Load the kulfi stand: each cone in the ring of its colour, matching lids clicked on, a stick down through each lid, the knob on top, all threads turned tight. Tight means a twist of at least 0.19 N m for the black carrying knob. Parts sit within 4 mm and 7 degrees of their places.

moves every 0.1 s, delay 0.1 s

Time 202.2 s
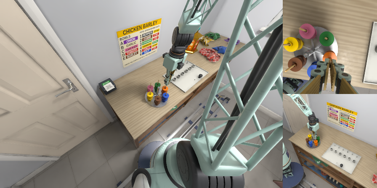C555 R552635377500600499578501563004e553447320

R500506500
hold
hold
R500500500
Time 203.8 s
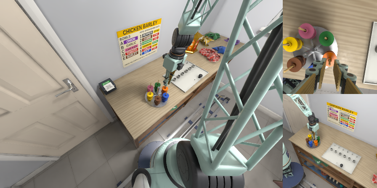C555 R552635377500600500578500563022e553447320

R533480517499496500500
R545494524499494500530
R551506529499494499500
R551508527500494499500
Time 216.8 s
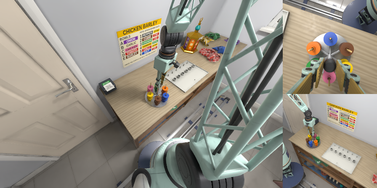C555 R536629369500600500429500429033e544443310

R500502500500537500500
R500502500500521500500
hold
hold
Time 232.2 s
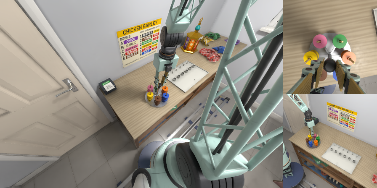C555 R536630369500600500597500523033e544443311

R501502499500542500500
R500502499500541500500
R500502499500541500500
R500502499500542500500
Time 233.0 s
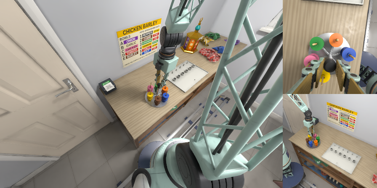C555 R536630369500600500553500415033e544443311

R500502500500541500500
R500502500500542500500
R500502500500542500500
R500502499501541500500
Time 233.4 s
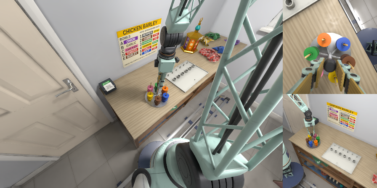C555 R536630369500600500494500400033e544443311

R500502500501541500500
R500502500500542500500
R500502500501542500500
R500502500501542500500
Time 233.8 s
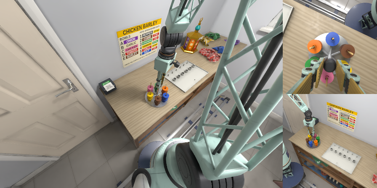C555 R536630369500600500437500422033e544443311

R500502500500539500500
R500502500500525500500
hold
hold
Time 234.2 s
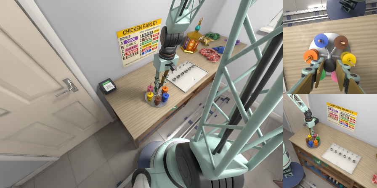C555 R536630369500600500407500463033e544443311

hold
R500501500500500500513
hold
hold
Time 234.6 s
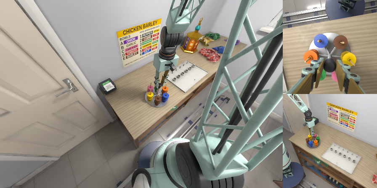C555 R536630369500600500407500464035e544443311

hold
R500500500500491500500
R500499500500474500500
R500499500500463500500
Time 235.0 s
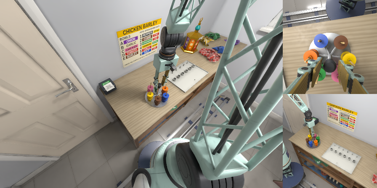C555 R536630368500600500409500460047e544443311

R500499500501459500500
R500500500500459500500
R500500500500459500500
R500500501500459500500
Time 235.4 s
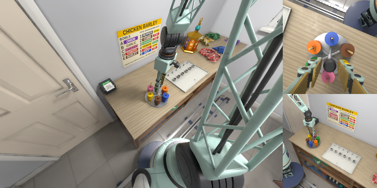C555 R536630368500600500446500416047e544443311

R500500500500459500500
R500500500500459500500
R500500500500459500500
R500500500500459500500
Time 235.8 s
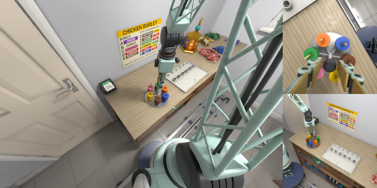C555 R536630369500600500498500400047e544443311

R500500500500459500500
R500500500500459500500
R500500500500459500500
R500500500500459500500
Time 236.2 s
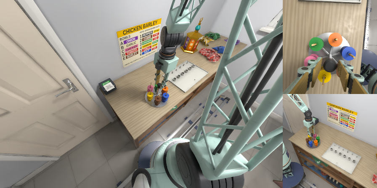C555 R536630369500600500562500422047e544443311

R500500500500459500500
R500500500500459500500
R500500500500459500500
R500500500500459499500
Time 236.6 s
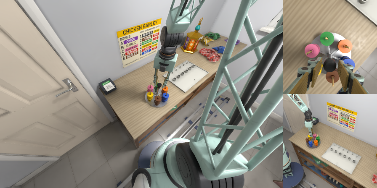C555 R536630369500600500596500472047e544443311

R500500500500459500500
R500500500500459500500
R501500500500459500500
R500500500500459500500
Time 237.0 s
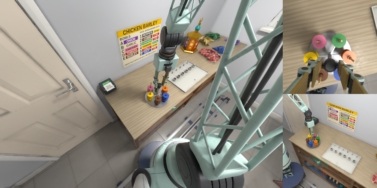C555 R536630368500600500594500533047e544443311

R500500500500459500500
R500500500500459500500
R500500500500459500500
R500500500500459500500
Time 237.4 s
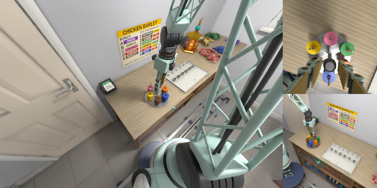C555 R536630368500600500557500582047e544443311

R500500500500459500500
R500500500500459500500
R500500500500459500500
R500500500500459500500
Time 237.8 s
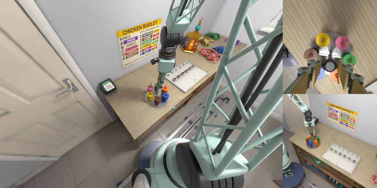C555 R536630369500600500499500600047e544443311

R500500500500459500500
R500500500500459500500
R500500500500460500500
R500500500500472500500
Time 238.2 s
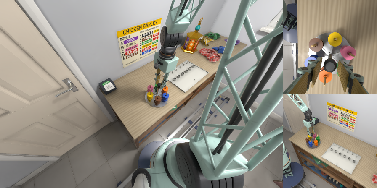C555 R536630368500600500441500581047e544443311

R500500500500488500500
hold
R500500500500500500479
hold
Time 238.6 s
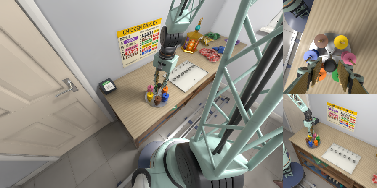C555 R536630368500600500422500563047e544443311

hold
hold
hold
hold
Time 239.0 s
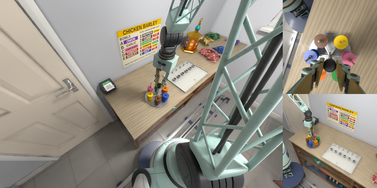C555 R536630369500600500422500563033e544443311

R500500500500501500500
R500500500500513500500
R500501500500529500500
R500501500500539500500
R500502500500541500500
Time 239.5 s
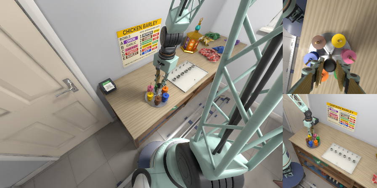C555 R536630369500600500437500577033e544443311

R500502500501541500500
R500502500501541500500
R500502500500542500500
R500502500500542500500
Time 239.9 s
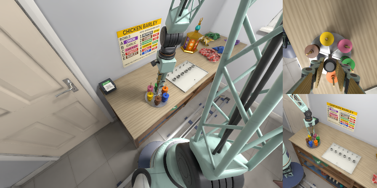C555 R536630369500600500493500600033e544443311

R500502500501541500500
R500502500501541500500
R500502500500541500500
R500502500501542500500
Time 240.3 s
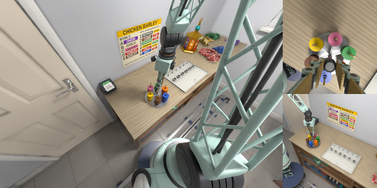C555 R536630369500600500552500585033e544443311

R500502500501542500500
R500502500500541500500
R500502500500541500500
R500502500500541500500
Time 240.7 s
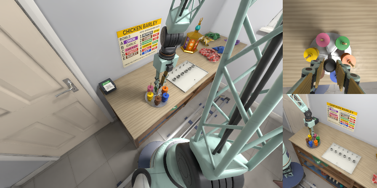C555 R536630369500600500589500546033e544443311

R500502500500541499500
R500502500500541500500
R500502500500542500500
R500502500500541499500
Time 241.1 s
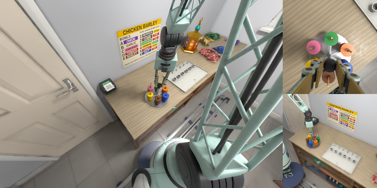C555 R536630369500600500598500478033e544443311

R500502500500541500500
R500502500500541500500
R500502500500542500500
R500502500500542500500
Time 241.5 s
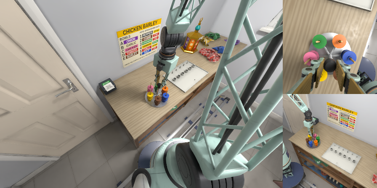C555 R536630369500600500567500426033e544443311

R500502500500541500500
R500502500500541500500
R500502500500541500500
R500502500500541500500
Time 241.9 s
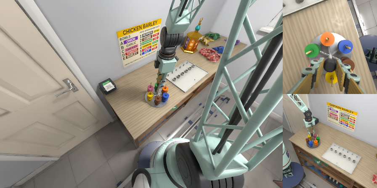C555 R536630369500600500511500401033e544443311

R500502500500541500500
R500502500500542500500
R500502500500541500500
R500501500500541501500
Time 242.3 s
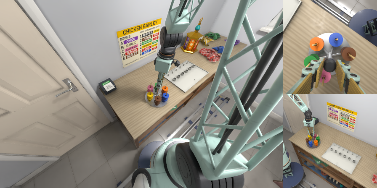C555 R536630369501600500451500413033e544443311

R500501500500541500500
R500501500500540500500
R500501500500526500500
hold
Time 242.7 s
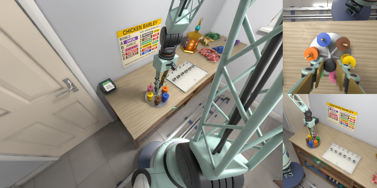C555 R536630369500600500410500457033e544443311

hold
hold
R500501500500500500513
hold
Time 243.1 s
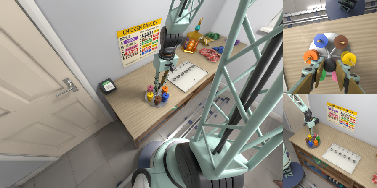C555 R536630369500600500407500464033e544443311

hold
hold
hold
hold
R500500500500492500500
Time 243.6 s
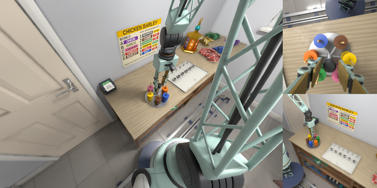C555 R536631369500600500407500465047e544443311

R500500500500476500500
R500499500500463500500
R500499500500459500500
R500499500500459500500
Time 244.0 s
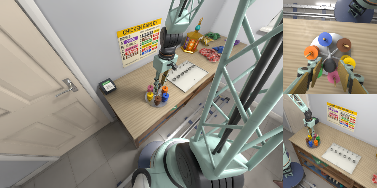C555 R536630369500600500422500437047e544443311

R500500500500459500500
R500500500500459500500
R500500500500459500500
R500500500500459500500
